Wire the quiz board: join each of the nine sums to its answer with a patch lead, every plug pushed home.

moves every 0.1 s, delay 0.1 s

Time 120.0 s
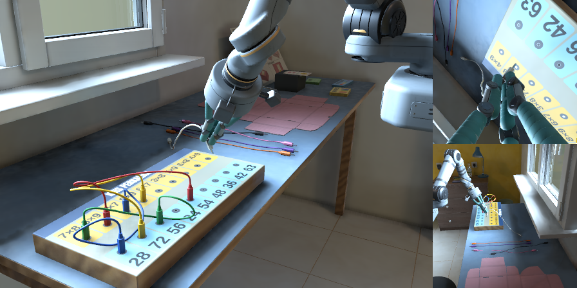C520 R495578469471578555567558453008e541470450

R465503465500501525500
R467511467499500520500
R475517477499500513500
R487518488
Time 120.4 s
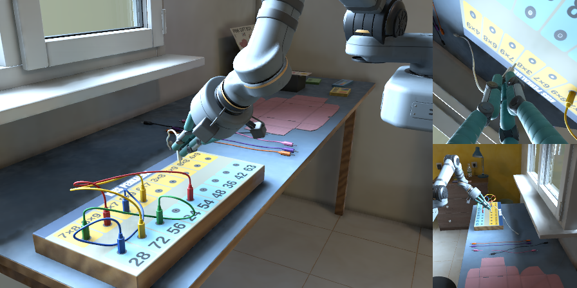C520 R481581455450566556546575452008e541480439

hold
R500503500
hold
hold
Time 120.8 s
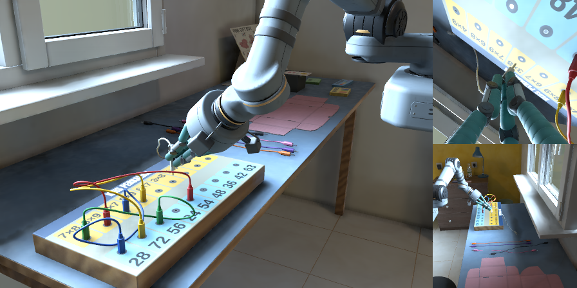C520 R479584453448565555544576452008e539486436

hold
hold
hold
hold
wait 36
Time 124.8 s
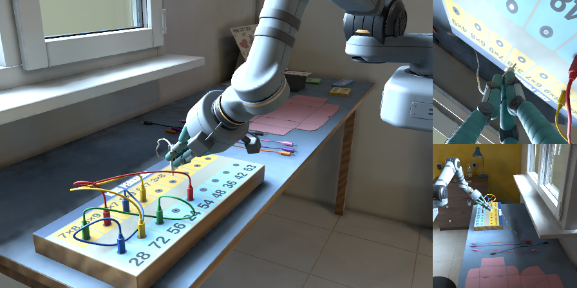C520 R479584454448565555544576452008e539486436

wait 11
R501504497
R503507494
R501507496
R498505499
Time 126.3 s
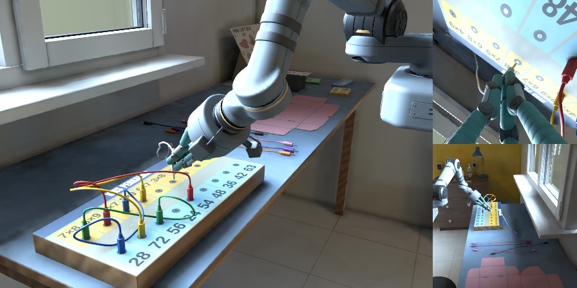C520 R480586452448565555544576452008e539487435

R497503501
R498503501
R500504501
R501505500
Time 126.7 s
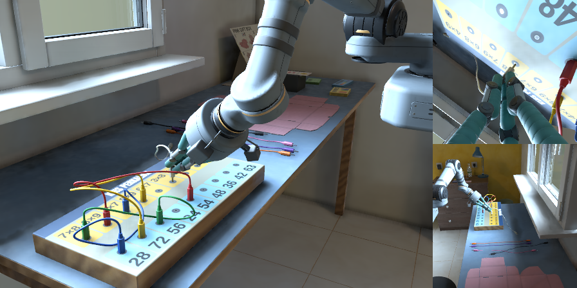C520 R479588452448565555544576451008e538489434

hold
R500502500
hold
hold
hold
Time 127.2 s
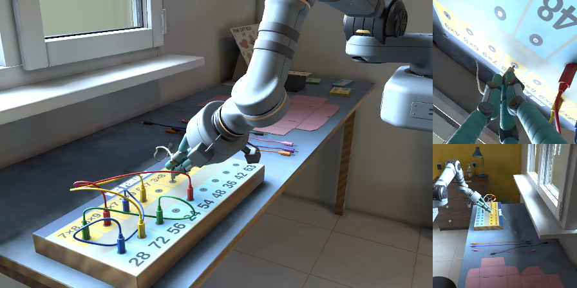C520 R479589452448565555543576452008e538490434

hold
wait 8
R500504500
R500507500500500499500
R500509500
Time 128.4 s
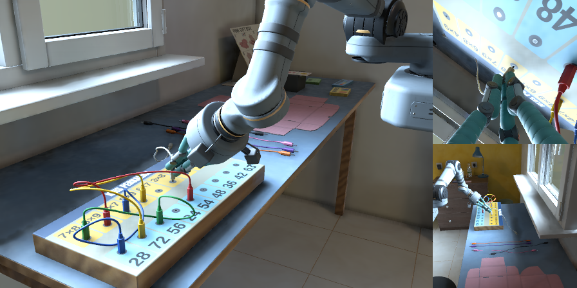C520 R479590452448565556543576452008e538490434

R500511500
R500511500499499498500
R499508500
hold
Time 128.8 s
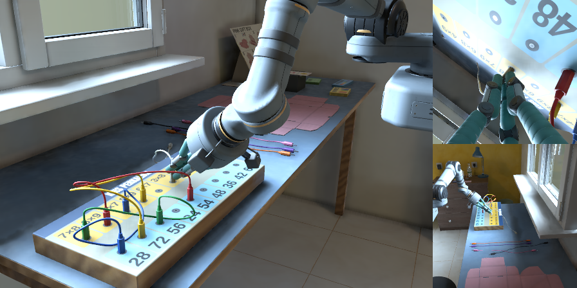C520 R479591452448564556543577452008e538493433

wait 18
R499508501499500498500
hold
hold
hold
hold
hold
hold
hold
hold
hold
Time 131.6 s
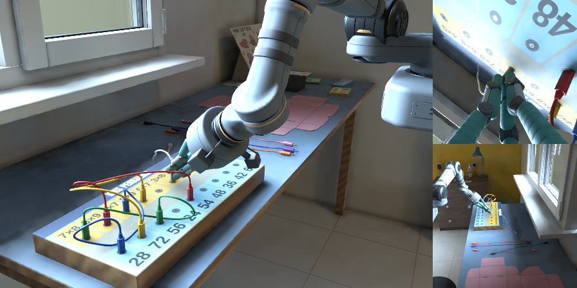C520 R479591452448564556543577453008e537493433

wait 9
R500504500
R500500500498500499516
hold
R500500500499500500500
hold
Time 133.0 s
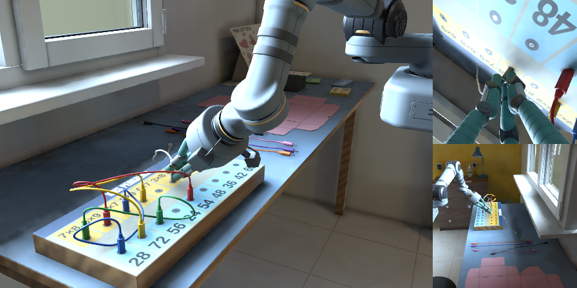C520 R479591452448565555544576452014e538492433

R500500500
hold
R501499500
R505493495
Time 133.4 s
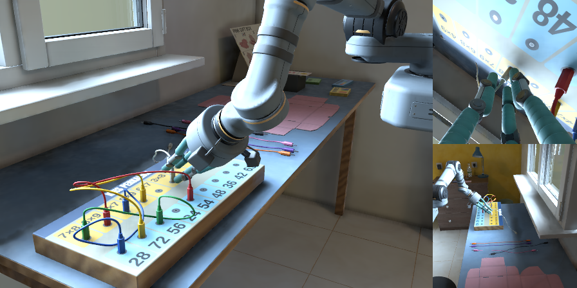C520 R479591452448565555544576451024e538491434

R510486489
R513476487497500497500
R512468493494500493500
R504470514491500486500
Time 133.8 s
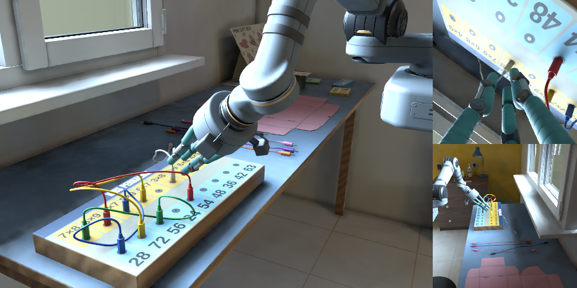C520 R484583448450569553546573449024e541485433

R495477534490500481500
R489486544491500479500
R488493546495499479500
R485498552502498482500
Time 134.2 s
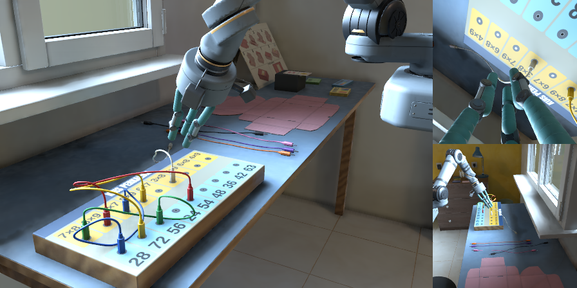C520 R481574462471586542563550441024e539470452

R483502560508497485500
R483506565511496485500
R483510565511496485500
R483517563511495486500
